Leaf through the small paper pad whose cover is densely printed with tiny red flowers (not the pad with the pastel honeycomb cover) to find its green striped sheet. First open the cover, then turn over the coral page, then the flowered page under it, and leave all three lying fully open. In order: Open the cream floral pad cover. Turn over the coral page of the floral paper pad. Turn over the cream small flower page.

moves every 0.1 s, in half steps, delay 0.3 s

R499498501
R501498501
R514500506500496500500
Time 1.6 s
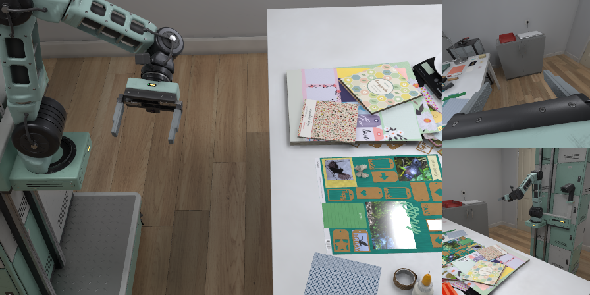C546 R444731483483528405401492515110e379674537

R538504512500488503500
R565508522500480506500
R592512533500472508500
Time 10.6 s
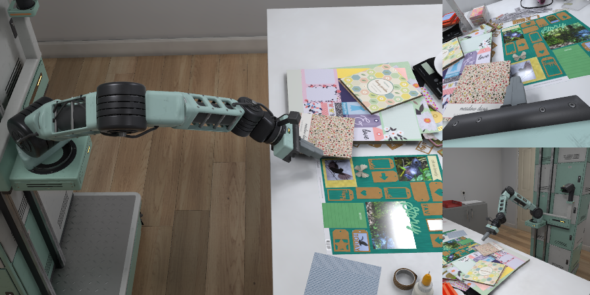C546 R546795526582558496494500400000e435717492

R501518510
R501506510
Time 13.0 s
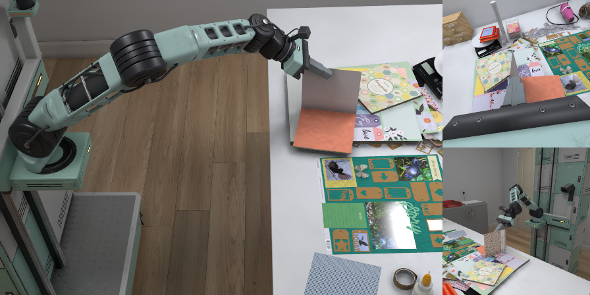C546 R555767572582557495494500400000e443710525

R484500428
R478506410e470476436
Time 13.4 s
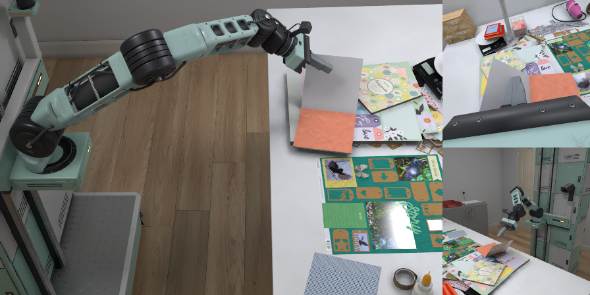C546 R557769578582557494493500400000e446713528

R479524401e471486440
R478532404e475496439
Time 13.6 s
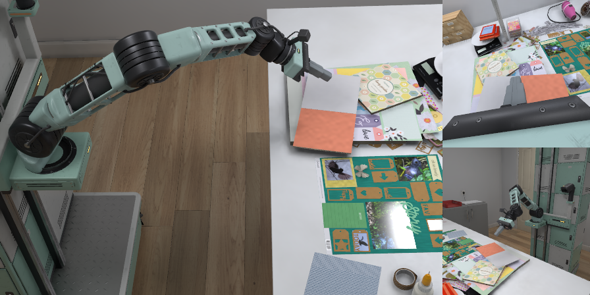C546 R555770569582557494493500400000e442710522

R480546405e482506441
R481556415e488516444
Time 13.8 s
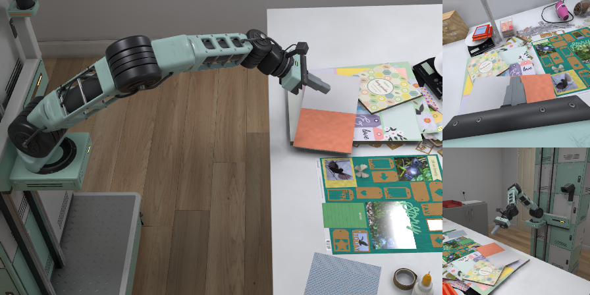C546 R552772558582557495493500400000e439708516

R484570428e500530446
R487576447e508542449
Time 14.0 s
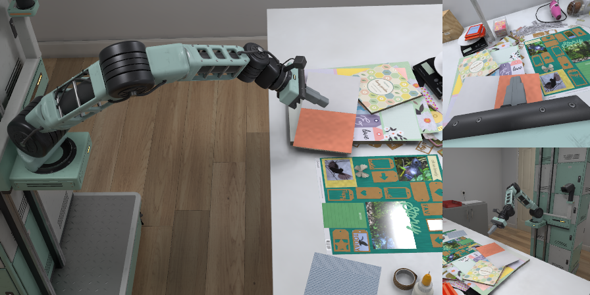C546 R550775549582557495494500400000e436707510

R492564467
R495540486
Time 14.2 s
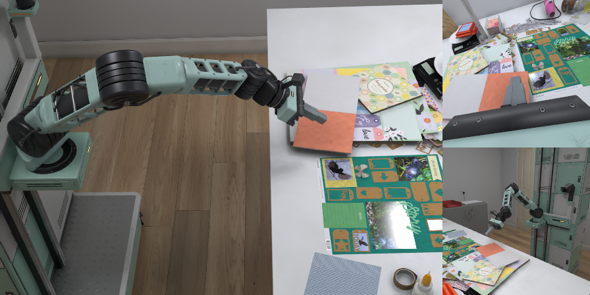C546 R549781539582557494493500400000e435709504

R497514497
hold
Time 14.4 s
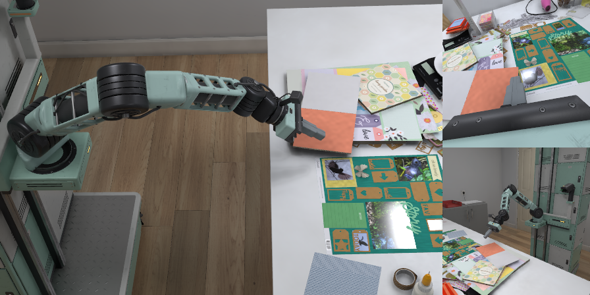C546 R547789533582557495493500400000e436713499

R499498501
hold
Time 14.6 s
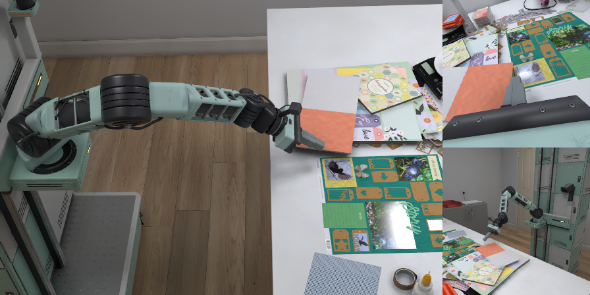C546 R547794531582557495494500400000e437716496

hold
R494512503
R490526504500502500500
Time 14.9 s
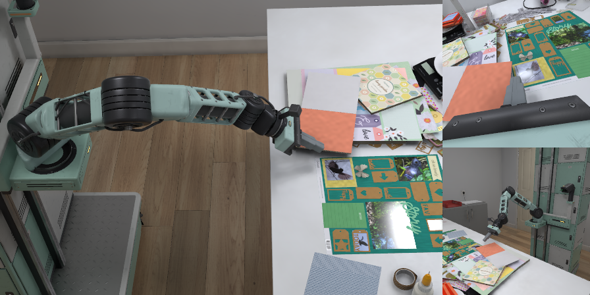C546 R547795531582557495493500400000e437716496

R493532507
R497528511
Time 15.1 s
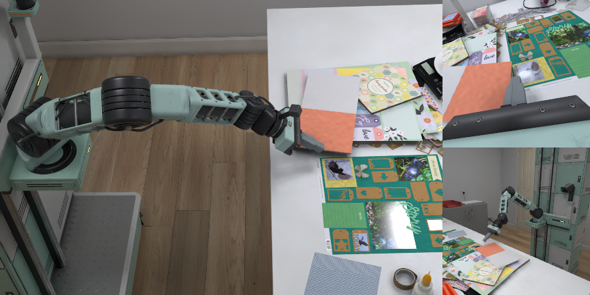C546 R547795531582557495493500400000e437716496

R499518511
R501508510
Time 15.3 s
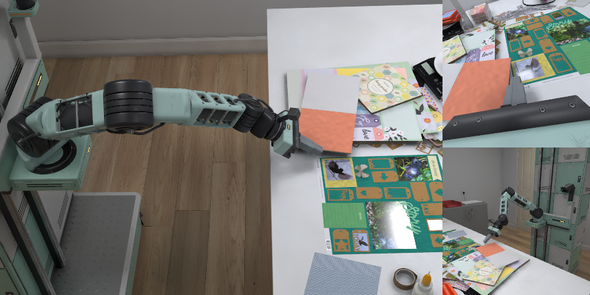C546 R546798531582557494493500400000e438718495

R501498510
R499498511
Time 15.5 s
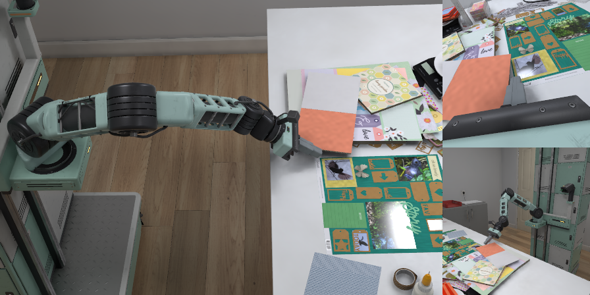C546 R546801533582557494493500400000e439720495

R501494510
R500490508
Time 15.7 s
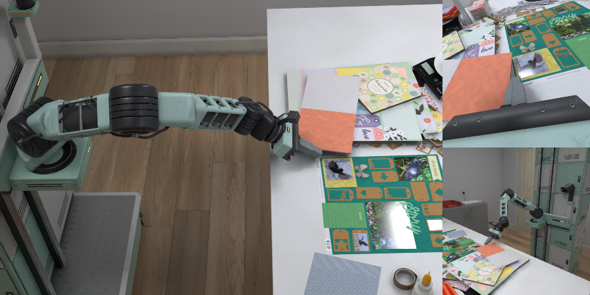C546 R546802533582557494493500400000e440721495

R500482508
R499470511e494484508
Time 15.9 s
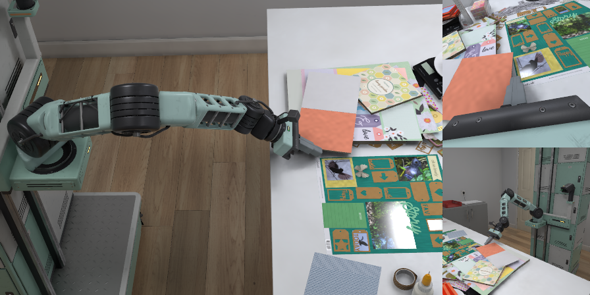C546 R546802534582557494493500400000e441721496

R502446517e486468518
R506424524e481454530
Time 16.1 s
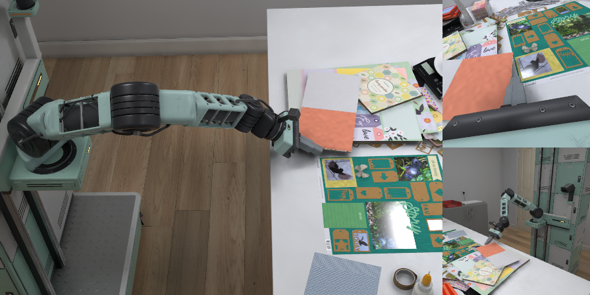C546 R547801535582557494492500400000e441721497

R508406539500500500500e479446543
R509404549e483452547
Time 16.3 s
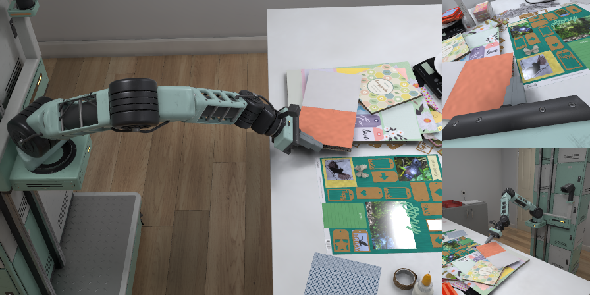C546 R547798536582557494493500400000e440719498

R512408562e489462550
R515418570e497474551
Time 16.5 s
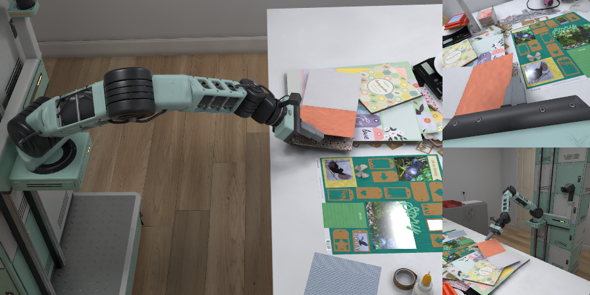C546 R548789539582557494492500400000e438715500

R516430577e508488551
R517444582e517500549
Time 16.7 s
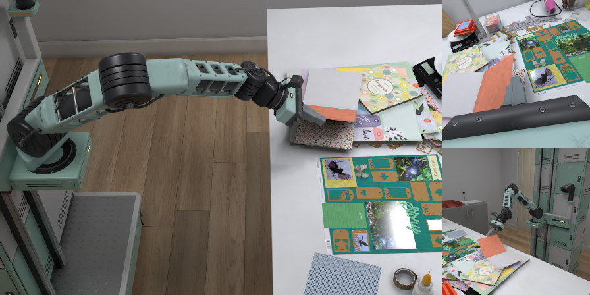C546 R549779544582557494492500400000e437709505

R518464586e527512551
R519482590e532522554
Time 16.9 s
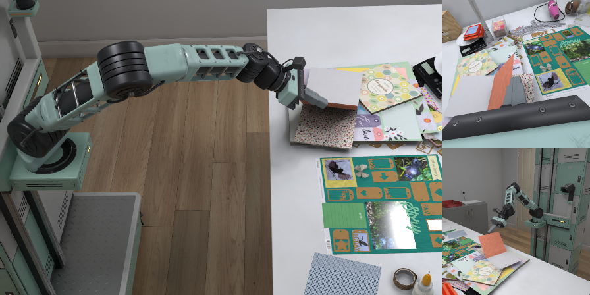C546 R550774550582557494493500400000e436707510

R520498592e536530559
R520508592e536534562
